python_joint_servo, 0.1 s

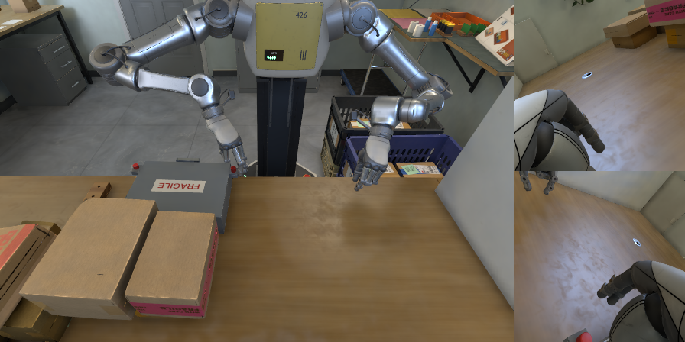R joints 41 70 -67 144 31 -60 56, 472 -173 129, 1 0 -100, 81 59 1, 104, tips 9 -10 133, 26 111 135, 7 112 135, -10 44 71. L joints 13 54 -19 123 -141 62 -139, 527 213 94, 13 -23 -96, -98 12 -16, 16, tips 15 -28 134, 16 -73 136, 7 -47 80, -11 -43 72. Torso joints 697. Base. Camera 1099 -71 682, -72 -3 -69, -3 100 -1
right.servo_j([0.716, 1.215, -1.165, 2.510, 0.536, -1.056, 0.973])
right.gripper.move(0.104)
right.move_thumb(0.009, -0.010, 0.133)
right.move_index(0.026, 0.111, 0.135)
right.move_middle(0.007, 0.112, 0.135)
right.move_ring(-0.010, 0.044, 0.071)
left.servo_j([0.234, 0.936, -0.326, 2.153, -2.453, 1.082, -2.420])
left.gripper.move(0.016)
left.move_thumb(0.015, -0.028, 0.134)
left.move_index(0.016, -0.073, 0.136)
left.move_middle(0.007, -0.047, 0.080)
left.move_ring(-0.011, -0.043, 0.072)
torso.move(0.697)
base.move(0.000, 0.000, 0.000)

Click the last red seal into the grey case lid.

right.servo_j([0.713, 1.217, -1.165, 2.508, 0.535, -1.052, 0.971])
right.gripper.move(0.101)
right.move_thumb(0.009, -0.006, 0.134)
right.move_index(0.026, 0.110, 0.135)
right.move_middle(0.007, 0.111, 0.136)
left.move_ring(-0.011, -0.043, 0.071)
